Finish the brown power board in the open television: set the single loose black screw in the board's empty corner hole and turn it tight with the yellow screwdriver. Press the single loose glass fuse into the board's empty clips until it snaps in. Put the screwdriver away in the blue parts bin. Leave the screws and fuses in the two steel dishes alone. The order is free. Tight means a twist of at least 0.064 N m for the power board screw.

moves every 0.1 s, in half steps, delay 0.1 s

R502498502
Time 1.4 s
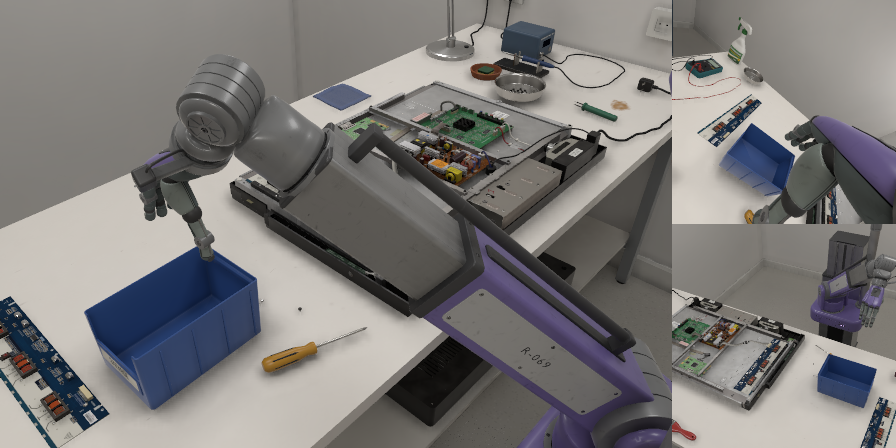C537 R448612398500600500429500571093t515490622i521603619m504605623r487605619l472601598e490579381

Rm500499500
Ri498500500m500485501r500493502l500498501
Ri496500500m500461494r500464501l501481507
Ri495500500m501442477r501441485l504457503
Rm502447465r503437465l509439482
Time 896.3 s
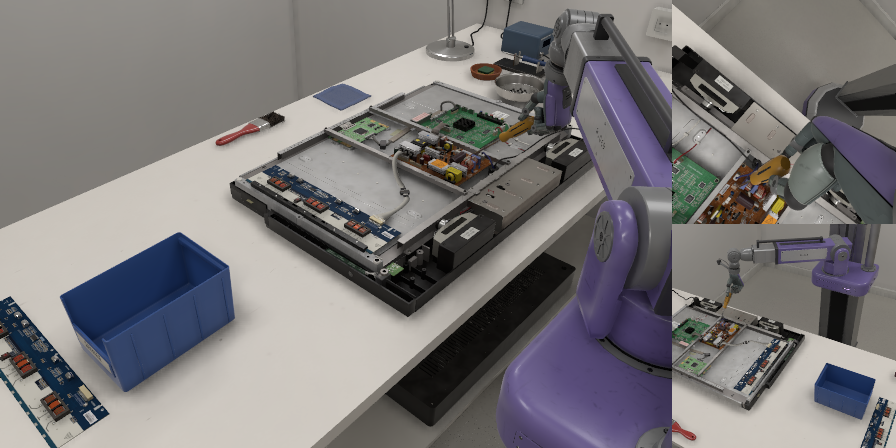C537 R597651535449569552548573451003t515529622i516561622m507533570r492529564l482531557e604598495

R507506492505500505500
R507506492505500505500
R507508492505500505500
R507508492505500505500
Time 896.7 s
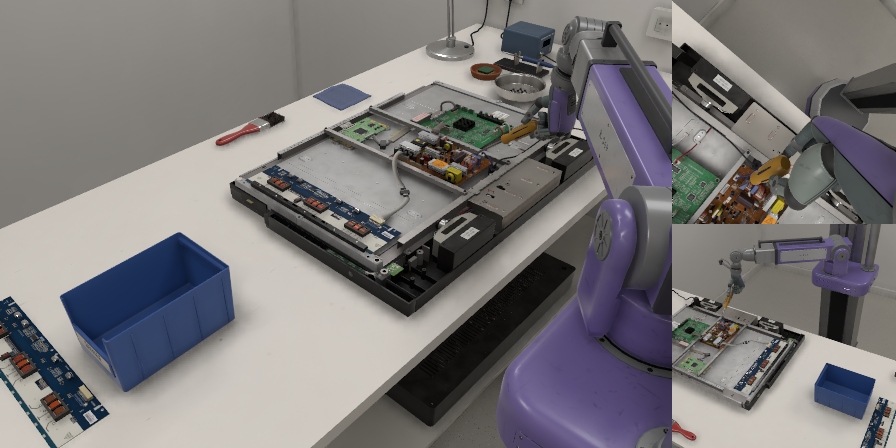C537 R599653534446564555545577454003t515529622i516561622m507533570r492529564l482531557e607600492

R507508492505500505500
R507506492505500505500
R507506492503500505500
R507508494503498505500
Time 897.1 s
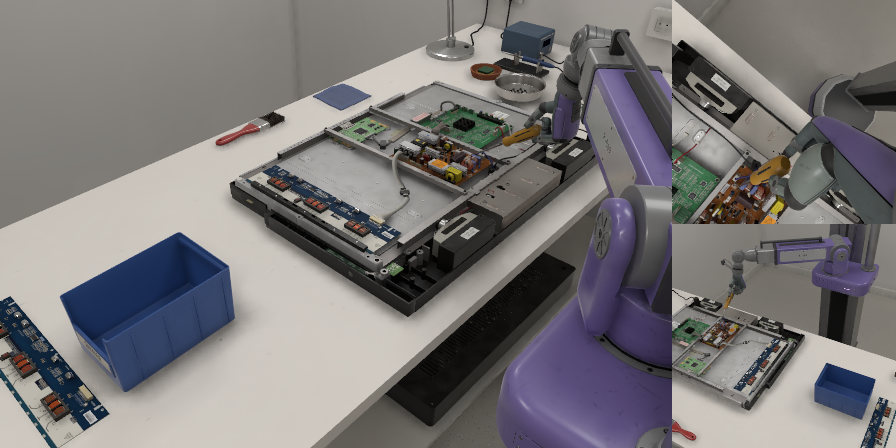C537 R600655533444560557542580457003t515529622i516561622m507533570r492529564l482531557e609602489

R503508495
R502508498502500500500
R500508498
R498508498
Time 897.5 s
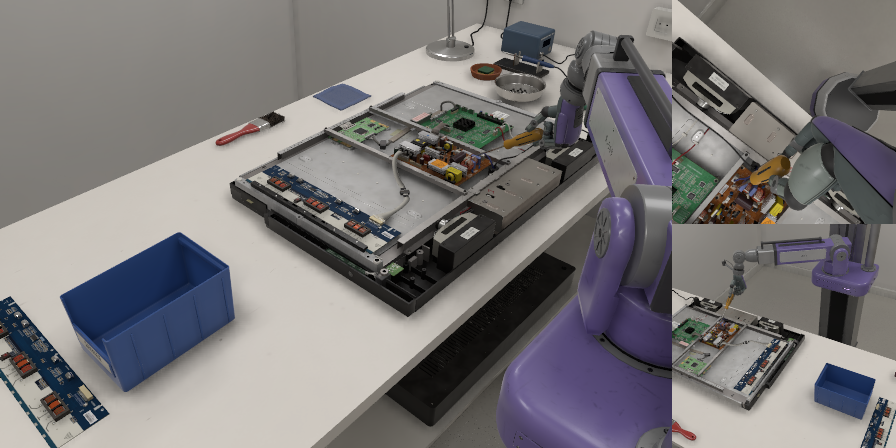C537 R600656532443559557542581458003t515529622i516561622m507533570r492529564l482531557e610604488

R498506498
R500502500
hold
hold
hold
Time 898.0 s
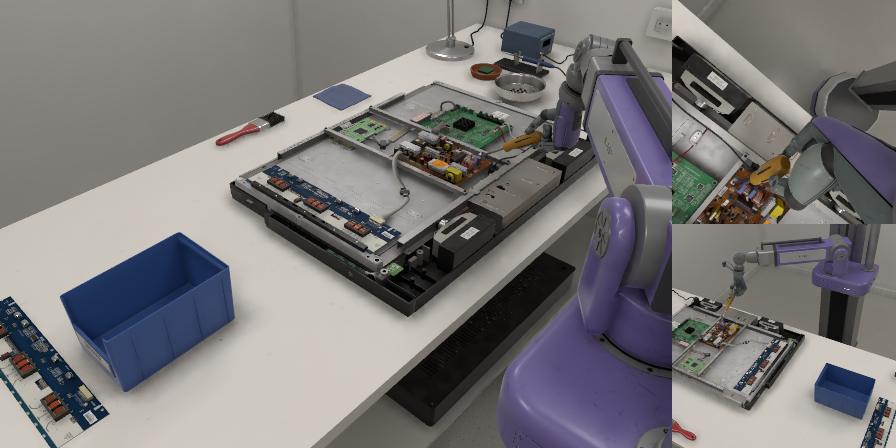C537 R600657532443559557542580458003t515529622i516561622m507533570r492529564l482531557e610605488

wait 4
R498500500
hold
R498498502
hold
hold
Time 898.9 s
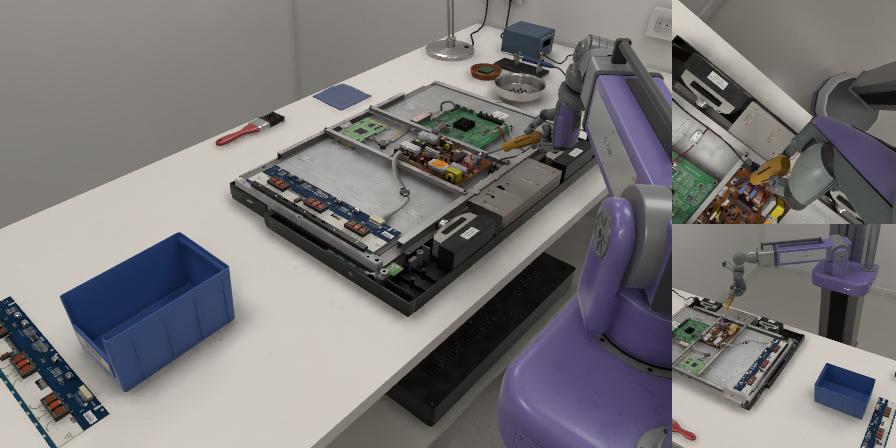C537 R600657533443559557542580458003t515529622i516561622m507533570r492529564l482531557e610605489

hold
R498500500
hold
R500498500
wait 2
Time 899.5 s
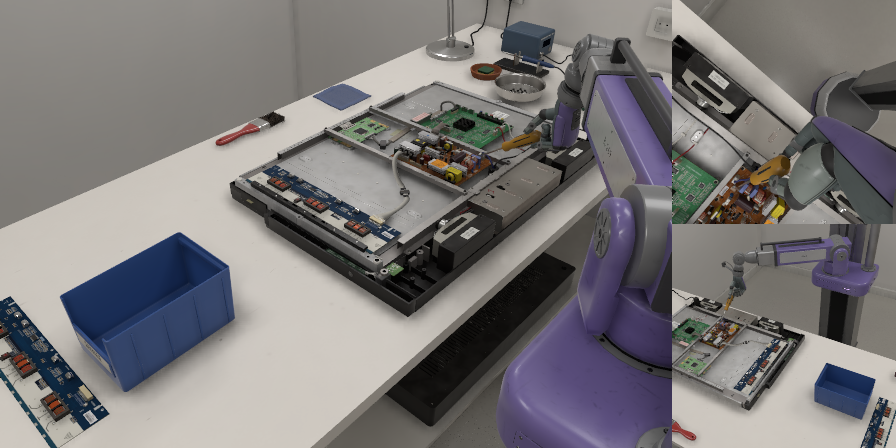C537 R600657533443559557542580458003t515529622i516561622m507533570r492529564l482531557e610605489

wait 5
R498498500
hold
hold
hold
hold
R498498500
hold
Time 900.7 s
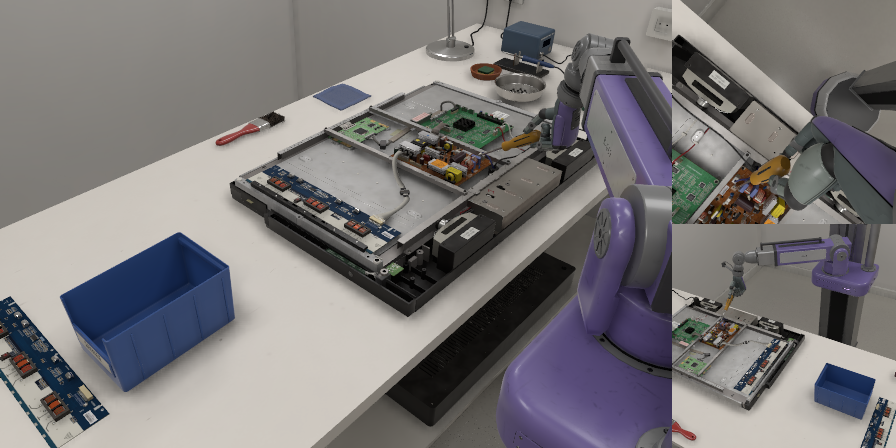C537 R600657533443559557542580458003t515529622i516561622m507533570r492529564l482531557e610605489

hold
R500500500500500502500
hold
hold
